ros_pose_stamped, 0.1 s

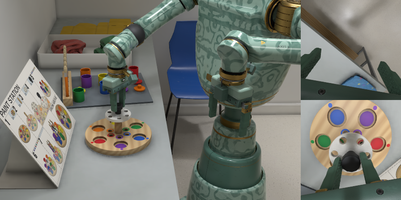R 493 -95 136, 0 0 -100, 92 39 0, 35. L 410 370 272, 1 0 -100, 0 100 0, 110. Base. Camera 1136 1109 843, -49 -75 -45, -84 54 1
right_pose: {position: {x: 0.4931, y: -0.0945, z: 0.1361}, orientation: {x: 0.552, y: 0.834, z: 0.002, w: 0.001}}
right_gripper: {position: 0.0348}
left_pose: {position: {x: 0.4096, y: 0.3702, z: 0.2719}, orientation: {x: 0.000, y: 1.000, z: -0.002, w: 0.005}}
left_gripper: {position: 0.1100}
base: {forward: 0.0000, left: 0.0000, turn_left: 0.000}

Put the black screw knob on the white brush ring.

right_pose: {position: {x: 0.4928, y: -0.0958, z: 0.1348}, orientation: {x: 0.553, y: 0.833, z: 0.001, w: 0.002}}
right_gripper: {position: 0.0473}
left_pose: {position: {x: 0.4096, y: 0.3698, z: 0.2719}, orientation: {x: 0.000, y: 1.000, z: -0.001, w: 0.004}}
base: {forward: 0.0001, left: -0.0001, turn_left: 0.000}
